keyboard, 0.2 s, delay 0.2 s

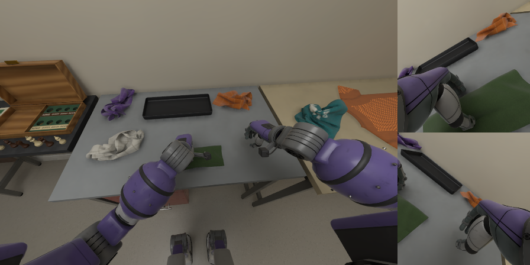R 205 449 276, -1 100 9, -19 -9 98, 20, tips 15 29 124, 21 65 125, 4 65 125, -13 65 122. L -37 520 265, 10 99 3, 13 2 -99, 58, tips 15 -10 124, 21 -83 125, 4 -83 125, -13 -84 122. Base. Head -5 55. Camera 1342, 0 82 57, 100 0 0

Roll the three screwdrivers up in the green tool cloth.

-
